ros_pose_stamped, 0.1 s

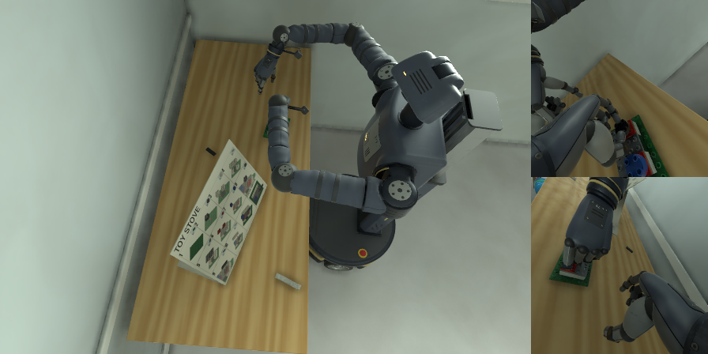R 524 -334 102, 0 0 -100, 50 86 0, 49, tips 15 3 124, 15 90 125, 6 44 74, -10 40 66, -21 39 60. L 433 -217 66, 0 1 -100, 9 100 1, 8, tips 17 -30 107, 19 -62 109, 7 -45 63, -10 -43 56, -22 -42 51. Base. Camera 429 631 1186, 3 -43 -90, -99 -14 4
right_pose: {position: {x: 0.5245, y: -0.3337, z: 0.1020}, orientation: {x: 0.260, y: 0.966, z: 0.001, w: 0.000}}
right_gripper: {position: 0.0486}
right_thumb: {thumb_x: 0.0147, thumb_y: 0.0034, thumb_z: 0.1242}
right_index: {index_x: 0.0150, index_y: 0.0903, index_z: 0.1253}
right_middle: {middle_x: 0.0063, middle_y: 0.0437, middle_z: 0.0742}
right_ring: {ring_x: -0.0096, ring_y: 0.0404, ring_z: 0.0662}
right_little: {little_x: -0.0209, little_y: 0.0390, little_z: 0.0597}
left_pose: {position: {x: 0.4327, y: -0.2168, z: 0.0655}, orientation: {x: -0.043, y: -0.999, z: -0.003, w: 0.002}}
left_gripper: {position: 0.0081}
left_thumb: {thumb_x: 0.0175, thumb_y: -0.0305, thumb_z: 0.1069}
left_index: {index_x: 0.0188, index_y: -0.0618, index_z: 0.1086}
left_middle: {middle_x: 0.0066, middle_y: -0.0453, middle_z: 0.0628}
left_ring: {ring_x: -0.0098, ring_y: -0.0427, ring_z: 0.0564}
left_little: {little_x: -0.0221, little_y: -0.0416, little_z: 0.0512}
base: {forward: 0.0000, left: 0.0000, turn_left: 0.000}

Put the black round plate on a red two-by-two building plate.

right_pose: {position: {x: 0.5245, y: -0.3333, z: 0.1020}, orientation: {x: 0.260, y: 0.966, z: 0.001, w: 0.000}}
right_gripper: {position: 0.0484}
right_thumb: {thumb_x: 0.0148, thumb_y: 0.0041, thumb_z: 0.1244}
right_index: {index_x: 0.0150, index_y: 0.0905, index_z: 0.1253}
right_middle: {middle_x: 0.0063, middle_y: 0.0437, middle_z: 0.0743}
right_ring: {ring_x: -0.0097, ring_y: 0.0405, ring_z: 0.0659}
right_little: {little_x: -0.0207, little_y: 0.0390, little_z: 0.0598}
left_pose: {position: {x: 0.4343, y: -0.2211, z: 0.0530}, orientation: {x: -0.042, y: -0.999, z: -0.001, w: 0.000}}
left_gripper: {position: 0.0000}
left_thumb: {thumb_x: 0.0174, thumb_y: -0.0350, thumb_z: 0.1044}
left_index: {index_x: 0.0188, index_y: -0.0548, index_z: 0.1046}
left_middle: {middle_x: 0.0066, middle_y: -0.0454, middle_z: 0.0628}
left_ring: {ring_x: -0.0103, ring_y: -0.0428, ring_z: 0.0565}
left_little: {little_x: -0.0218, little_y: -0.0416, little_z: 0.0511}
